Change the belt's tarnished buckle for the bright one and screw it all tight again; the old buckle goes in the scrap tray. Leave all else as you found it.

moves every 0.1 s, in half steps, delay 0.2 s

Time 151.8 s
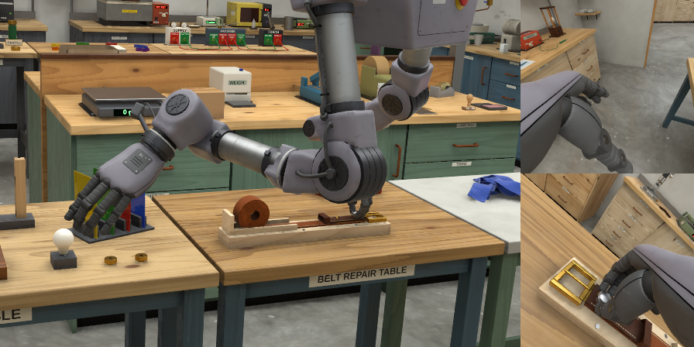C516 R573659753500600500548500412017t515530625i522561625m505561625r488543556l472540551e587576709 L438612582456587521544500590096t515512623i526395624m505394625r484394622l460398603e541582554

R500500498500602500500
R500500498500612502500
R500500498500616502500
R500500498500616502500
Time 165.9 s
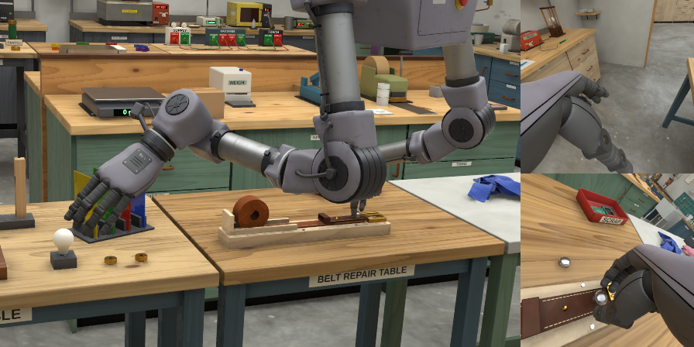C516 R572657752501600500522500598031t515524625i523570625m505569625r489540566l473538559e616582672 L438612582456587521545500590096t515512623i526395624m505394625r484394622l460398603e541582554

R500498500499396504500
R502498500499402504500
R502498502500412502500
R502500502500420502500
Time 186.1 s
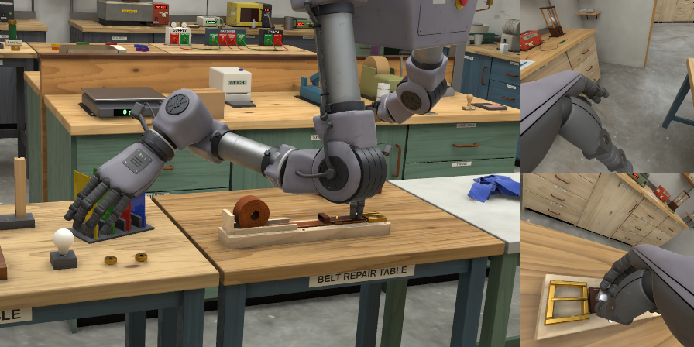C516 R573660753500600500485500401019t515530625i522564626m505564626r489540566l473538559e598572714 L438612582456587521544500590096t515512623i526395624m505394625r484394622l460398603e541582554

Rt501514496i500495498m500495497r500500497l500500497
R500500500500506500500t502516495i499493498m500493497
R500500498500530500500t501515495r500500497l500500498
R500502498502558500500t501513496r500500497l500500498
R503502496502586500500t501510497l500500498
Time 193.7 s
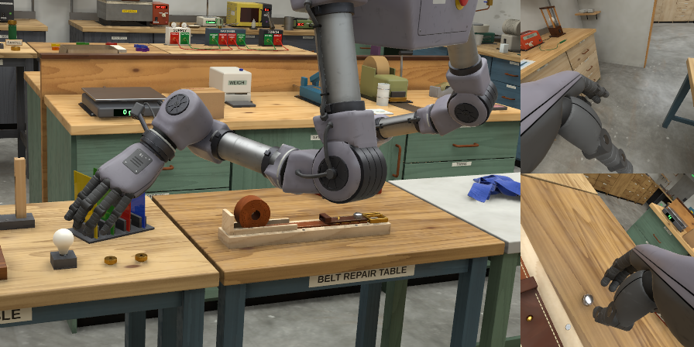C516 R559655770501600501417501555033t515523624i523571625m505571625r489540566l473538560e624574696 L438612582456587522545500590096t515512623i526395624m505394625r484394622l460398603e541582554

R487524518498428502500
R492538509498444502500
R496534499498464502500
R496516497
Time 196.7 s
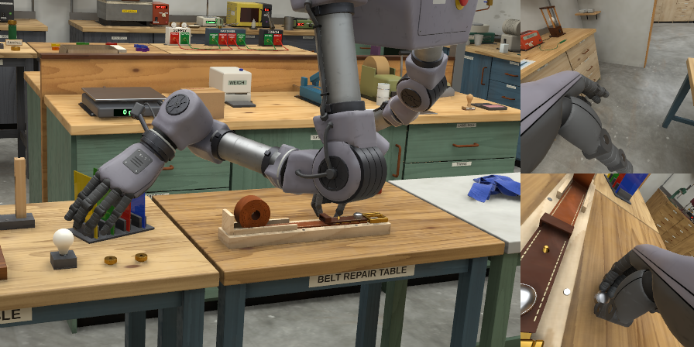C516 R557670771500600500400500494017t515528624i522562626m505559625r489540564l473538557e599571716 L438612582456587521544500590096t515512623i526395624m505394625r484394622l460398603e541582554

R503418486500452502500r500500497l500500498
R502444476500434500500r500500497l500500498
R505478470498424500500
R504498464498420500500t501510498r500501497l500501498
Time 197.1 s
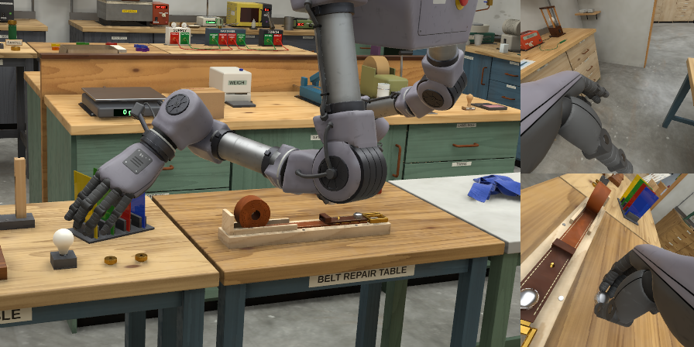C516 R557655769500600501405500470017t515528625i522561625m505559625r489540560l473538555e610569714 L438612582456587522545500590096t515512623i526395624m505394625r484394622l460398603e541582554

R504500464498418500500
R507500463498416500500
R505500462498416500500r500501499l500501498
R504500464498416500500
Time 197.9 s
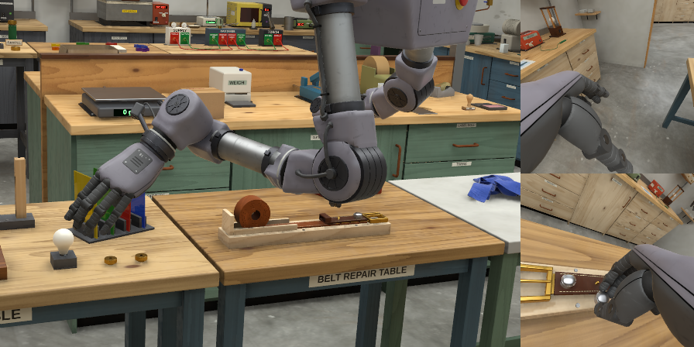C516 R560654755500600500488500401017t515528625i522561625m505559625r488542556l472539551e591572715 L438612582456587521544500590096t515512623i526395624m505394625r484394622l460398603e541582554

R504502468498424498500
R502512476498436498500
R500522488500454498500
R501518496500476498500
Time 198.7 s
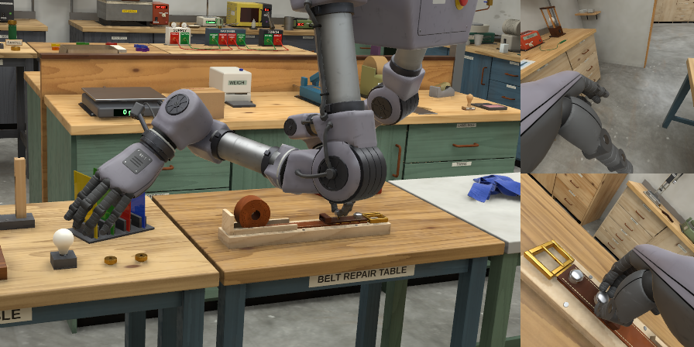C516 R561657747500600500556500417017t515528625i522561625m505559625r488542556l472539551e581578703 L438612582456587521544500590096t515512623i526395624m505394625r484394622l460398603e541582554

hold
R501502496t502510497i500495499r500501500l500501500
R499506492
R499510494
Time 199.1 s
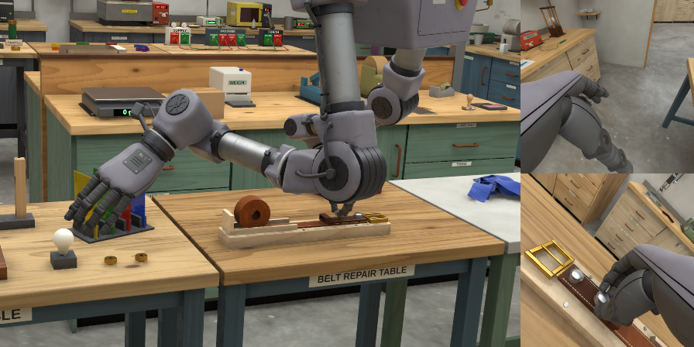C516 R561658747500600500556500417017t515528625i522561625m505559625r488542556l472540551e581578703 L438612582456587521544500590096t515512623i526395624m505394625r484394622l460398603e541582554

R500512498
hold
hold
R500502500500528500500
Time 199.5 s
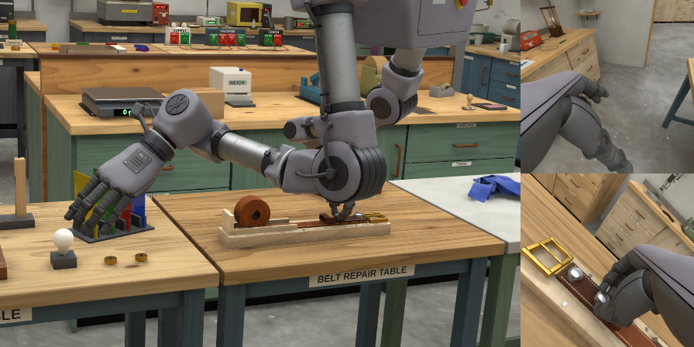C516 R561659746500600500556500417017t516528624i522561626m505558625r488543556l472540551e580578703 L438612582456587521544500590096t515512623i526395624m505394625r484394622l460398603e541582554

R500502500500558500500t501513497i499493498m500494498
R500502500500588500500t501514497
R500502500502606500500
R500502500500614502500
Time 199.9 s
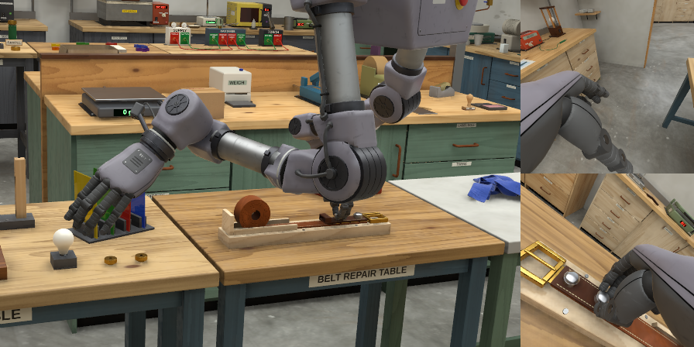C516 R561660746500600500532500405016t516528624i522561625m505558625r488543556l472540551e582577705 L438612582456587522545500590096t515512623i526395624m505394625r484394622l460398603e541582554

R500502500500616502500
R500502500500616502500
R500502500500614502500
R500504500500618502500
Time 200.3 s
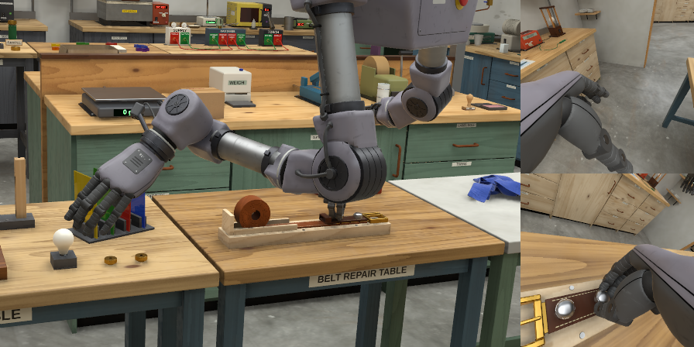C516 R561659746501600501455501411016t516529625i522561626m505558625r488543556l472540551e601575708 L438612582456587522545500590096t515512623i526395624m505394625r484394622l460398603e541582554

R500504500502618502500
R502504500502614502500
R502504500502610500500
R502504498502604500500
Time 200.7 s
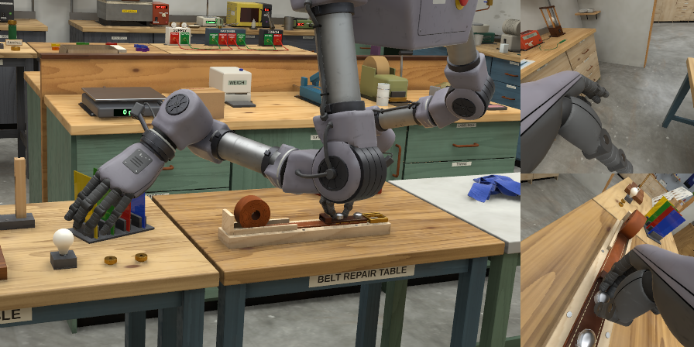C516 R561660747501600500404501472016t516529625i522561626m505559625r488543556l472540551e623572702 L438612582456587522545500590096t515512623i526395624m505394625r484394622l460398603e541582554

R502502498502598502500
R502502498502594502500
R500502498502590500500
R500502498502590500500
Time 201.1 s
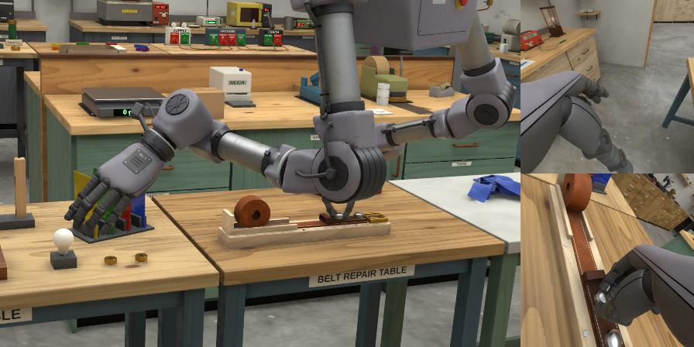C516 R561659747500600499410501543016t516529625i522561626m505559625r488543556l472540551e631573687 L438612582456587522544500590096t515512623i526395624m505394625r484394622l460398603e541582554

R500504498502592498500
R500504498502600498500
R500502498502604498500
R500502498502610500500
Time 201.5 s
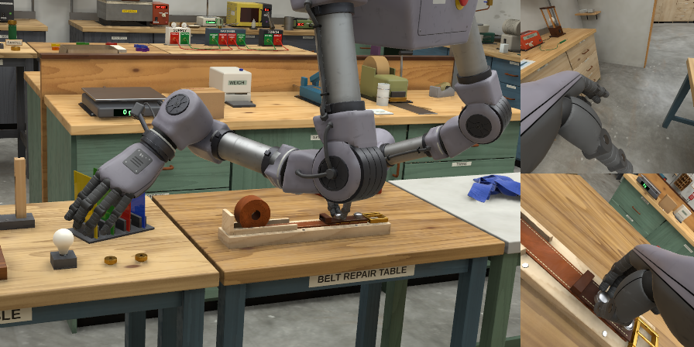C516 R561660747500600499462501592016t516529625i522561626m505559625r488543556l472540551e622580670 L438612582456587521544500590096t515512623i526395624m505394625r484394622l460398603e541582554

R500504498502614498500
R500502498500616498500
R500502498500618498500
R500502498500620498500
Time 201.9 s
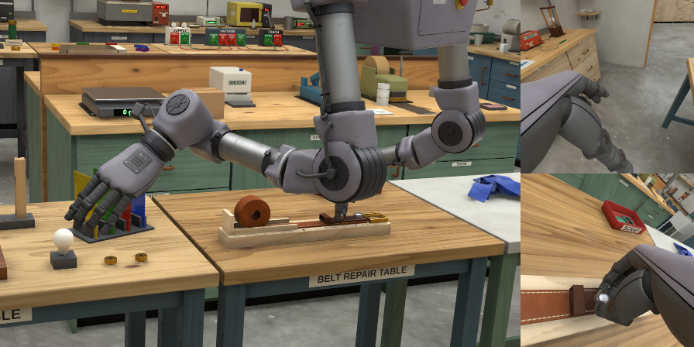C516 R561660747500600500529500596016t516529625i522561626m505559625r488543556l472540551e610584667 L438612582456587521544500590096t515512623i526395624m505394625r484394622l460398603e541582554

R500502498500616498500
R500502498498616498500
R500502498498618498500
R500502498498616498500
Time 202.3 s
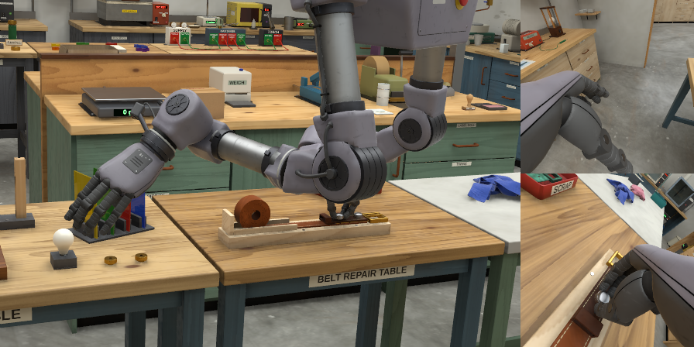C516 R562660747499600501590501543016t516529625i522561626m505558625r488543556l472540551e591586674 L438612582456587521544500590096t515512623i526395624m505394625r484394622l460398603e541582554

R498502498498608500500
R498502498498588500500
R500502498498560500500
R500502498498530500500
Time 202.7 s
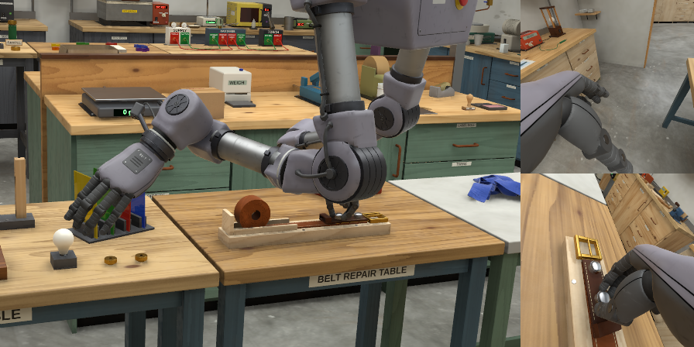C516 R562660746500600501595501468016t515529625i522561626m505559625r488543556l472540551e580583690 L438612582456587522545500590096t515512623i526395624m505394625r484394622l460398603e541582554

hold
hold
hold
R500500498t500507499i500496499m500497499
Rt501500500i500499500m500499500
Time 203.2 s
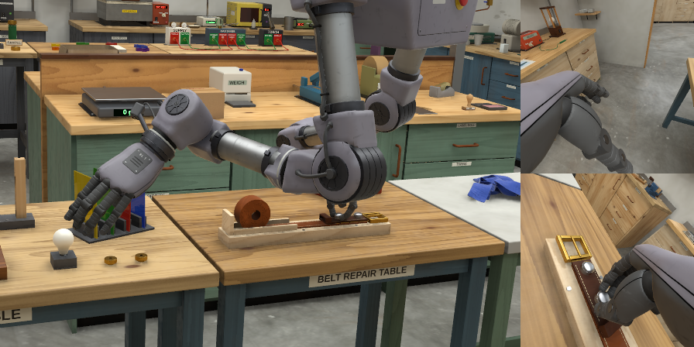C516 R562660746500600500587500450017t515528625i522561626m505559626r488543556l472540551e578581695 L438612582456587522544500590096t515512623i526395624m505394625r484394622l460398603e541582554

R500498500t500499500i500501500m500501500
R500496500500496500500
R500492500500474500500i500501500m500501500
R498488500500444500500t500499500i500501500m500501500
R498492498500416500500t500496500i500505500m500505500
R498496498500398500500t500495500i501508500m500510500r500498504l500498504
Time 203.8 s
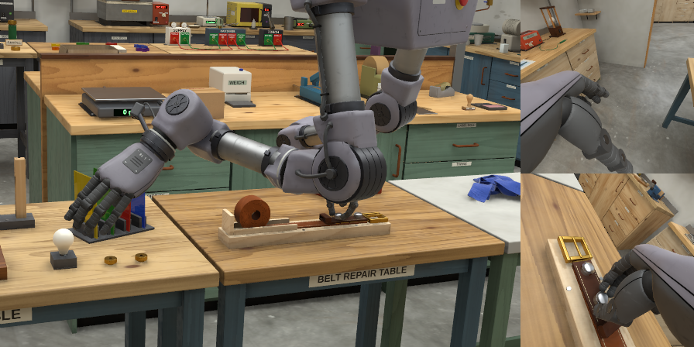C516 R562659746500600500590500456020t515527625i522562626m505560626r488543556l472540551e579581694 L438612582456587522544500590096t515512623i526395624m505394625r484394622l460398603e541582554

R500498498502388498500t500497500i501506500r500497506l501497505
R498500500502384500500t500500499m500504499r500497507l501498506
R498500498502386500500r500499506l500499504
R500500500502386500500t500501500l500500503
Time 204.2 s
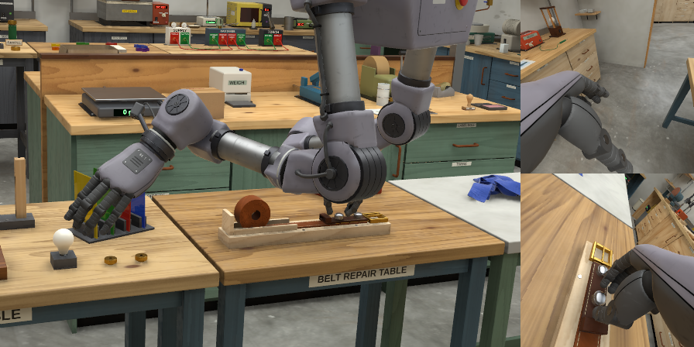C516 R561657746500600500597500523032t515522625i522569626m505569626r488541560l473538554e586585680 L438612582456587521544500590096t515512623i526395624m505394625r484394622l460398603e541582554

R502500498502384500500
R502500500500384500500
R502500500500382502500
R500500500500384502500
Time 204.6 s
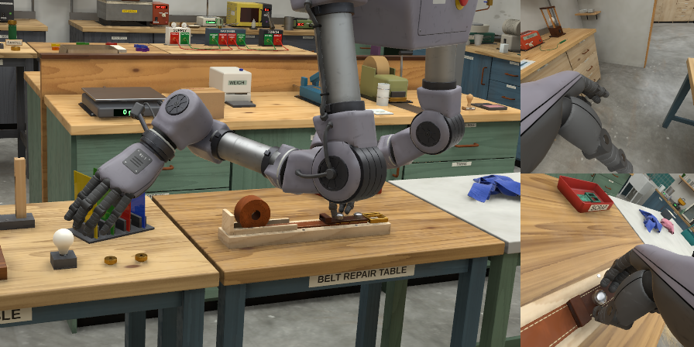C516 R561657746501600500550500586031t515524625i523570626m505569625r489540565l473537559e602586667 L438612582456587521544500590096t515512623i526395624m505394625r484394622l460398603e541582554

R500498498501390504500
R500498500499392504500
R502498502500400502500
R501498504500404502500
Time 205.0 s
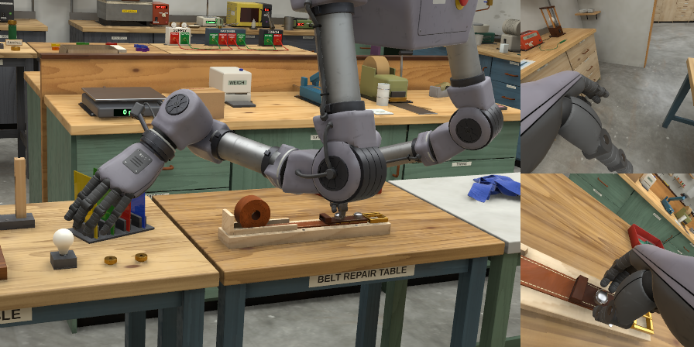C516 R561657746501600500471501596031t515524625i523570626m505569625r489540566l473538559e621581667 L438612582456587522545500590096t515512623i526395624m505394625r484394622l460398603e541582554

R502500502500408502500
R502500502498406502500
R500500502498406502500
R500498502496402501500
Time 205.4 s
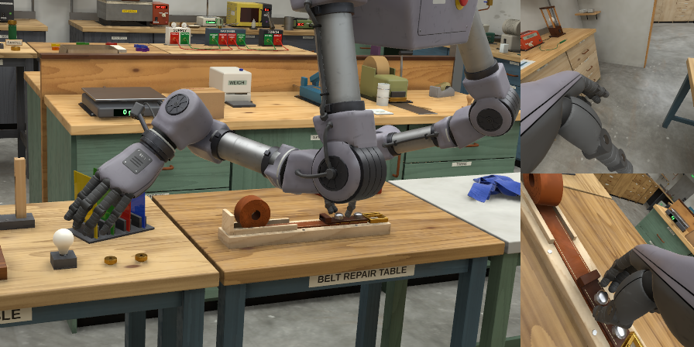C516 R562658746501600501412501548031t515524625i523570626m505569625r489540566l473538559e633573684 L438612582456587522545500590096t515512623i526395624m505394625r484394622l460398603e541582554

R500496502496394501500
R497496504498390502500
R497496504498384502500
R497496504496386499500
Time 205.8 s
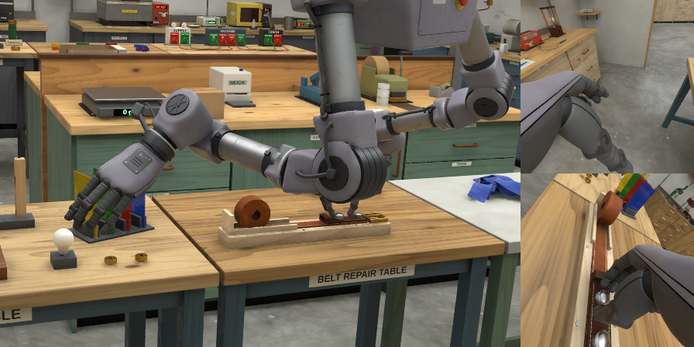C516 R562658746501600501402501479031t515524625i523570626m505569625r489540566l473538559e628570701 L438612582456587521544500590096t515512623i526395624m505394625r484394622l460398603e541582554

R497496504496384499500
R497498504496382499500
R498498502496382497500
R496500501498386498500
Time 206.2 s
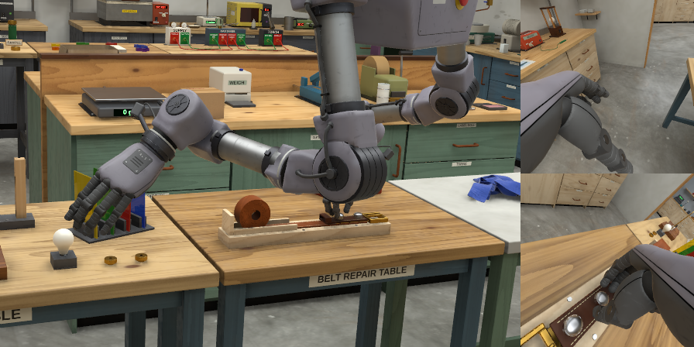C516 R562657747499600502448501414031t515524625i523570626m505569625r489540566l473538559e606574708 L438612582456587521544500590096t515512623i526395624m505394625r484394622l460398603e541582554

R496506501498384498500
R498508500499396496500
R496506499499414496500
R498504500500446498500
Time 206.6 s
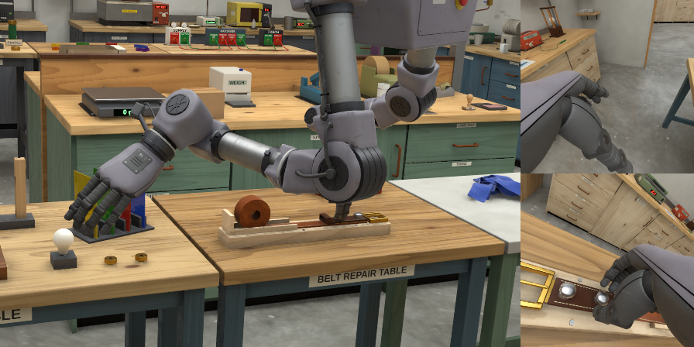C516 R562658747499600501517501401031t515524625i523570626m505569625r489540566l473538559e589576708 L438612582456587521544500590096t515512623i526395624m505394625r484394622l460398603e541582554

R498502500500476498500
hold
hold
R500502500t500502500i500498500
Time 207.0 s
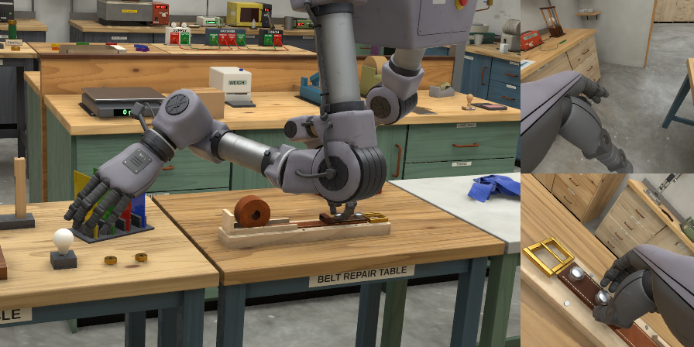C516 R561659747500600500556500417031t515524625i523570626m505569625r489540566l473538559e580578704 L438612582456587521544500590096t515512623i526395624m505394625r484394622l460398603e541582554

R502504502t500505500i499494500m500497501
Rt500506500i499493500m500496501
Rt499506500i499493500m500495500
Rt499505500i499493500m500494500
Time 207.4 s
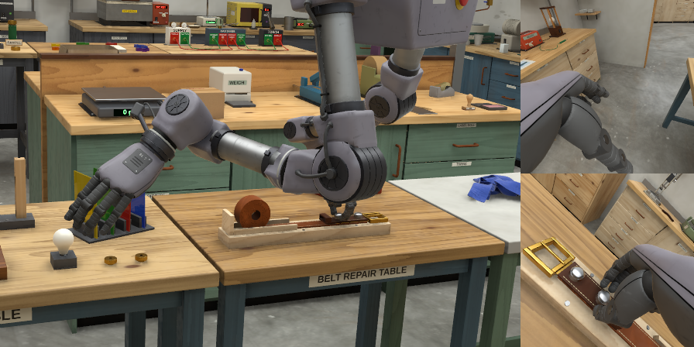C516 R561660747500600500555500417027t516526625i522568626m505569625r489540566l473538559e579577704 L438612582456587521544500590096t515512623i526395624m505394625r484394622l460398603e541582554

Rt500505499i500498499m500494499
R498500500t501504499i500496499m500498499
R498500500500504500500t501509497i499494498m500497498r500500499l500500499
R500500500500526500500t501510497i499492498m500496498r500500497l500500497
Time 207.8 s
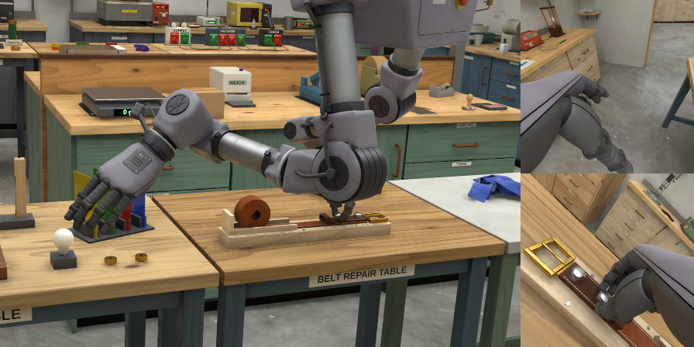C516 R562660747500600500555500417018t515530625i522563626m505564626r489540566l473538559e579577704 L438612582456587521544500590096t515512623i526395624m505394625r484394622l460398603e541582554

R500500500502554500500
R502500500502584500500t501510497r500500497l500500498
R502500500500606502500t502511497r500500497l500500498
R502500500500614502500t502512497m500495498l500500498
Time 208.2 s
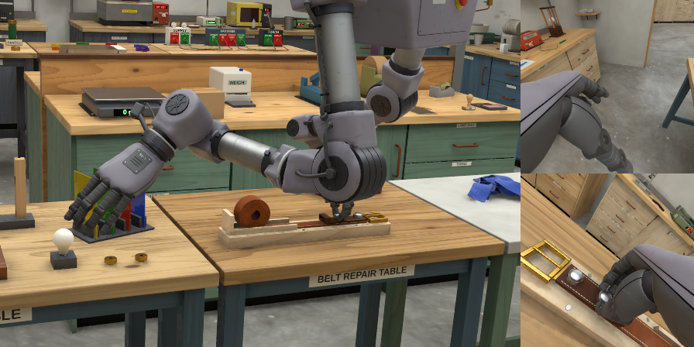C516 R561660747501600501532501405017t514531624i522562626m505564625r489540563l473538556e585576707 L438612582456587522545500590096t515512623i526395624m505394625r484394622l460398603e541582554

R502500500500616502500t502513496i499491497r500500497l500500498
R502500498500616502500l500501498
R500500498500616502500t503513496r500501497l500501498
R500502498502618502500m500494497l500501498
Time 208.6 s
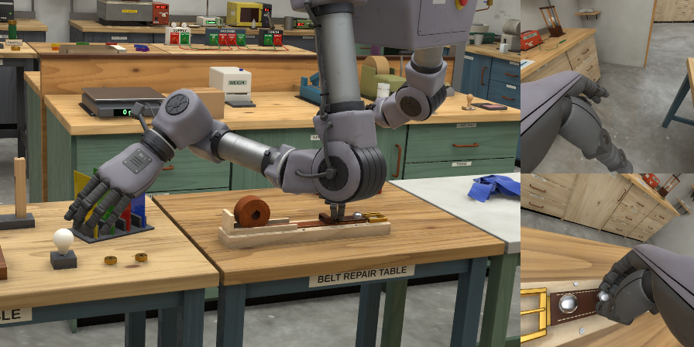C516 R562660747501600500456501410016t514531624i522561626m505564625r489540559l473538554e606574708 L438612582456587522545500590096t515512623i526395624m505394625r484394622l460398603e541582554

R500504500502618502500
R500504500502616500500m500494498r500501499l500501499
R502504500502612500500
R502504500502604500500
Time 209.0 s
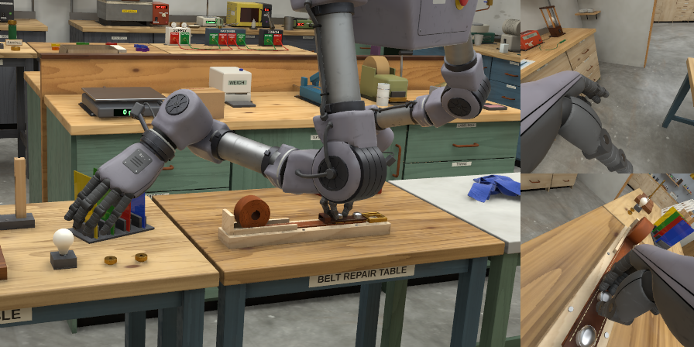C516 R561660746501600500407500462015t514532624i522560626m505564625r488541557l473539552e624571702 L438612582456587522545500590096t515512623i526395624m505394625r484394622l460398603e541582554

R502502498502598500500i499493498m500492497r500501499l500501499
R500500498504594499500
R498500498504590499500
R496500497504590501500
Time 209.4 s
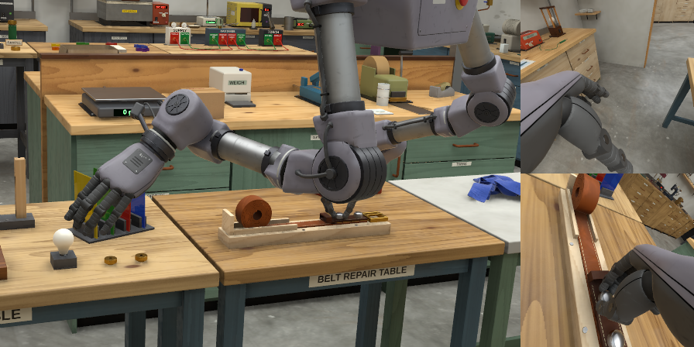C516 R562660747500600499407501536015t515533624i522560626m505565625r488542556l472540551e632573687 L438612582456587522544500590096t515512623i526395624m505394625r484394622l460398603e541582554

R496502499502594500500
R498502500502596498500
R498502500502602498500
R498500500502610498500
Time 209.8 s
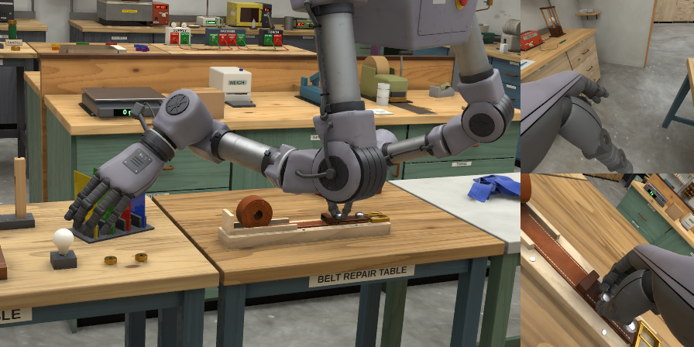C516 R561660746500600499447501585015t515532624i522560626m505564625r488543555l472540550e625579672 L438612582456587521544500590096t515512623i526395624m505394625r484394622l460398603e541582554

R498500500502614498500
R498502500500618498500
R498502500500618498500
R498500498500616498500
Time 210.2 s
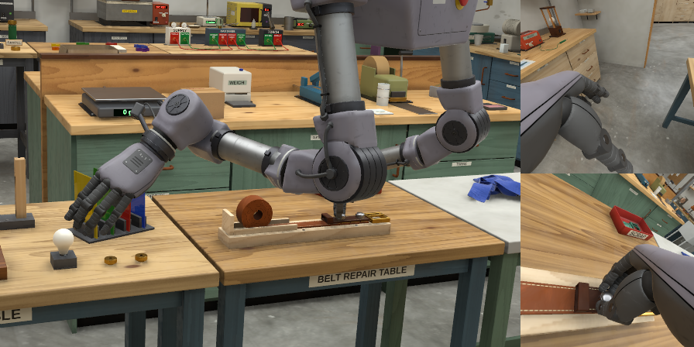C516 R561660747499600500530500595015t515533624i522560626m505565625r488543555l472540550e605585667 L438612582456587521544500590096t515512623i526395624m505394625r484394622l460398603e541582554

R499500496498616498500
R499502496498616498500
R497502495498616498500t502510497
R497502495498616500500
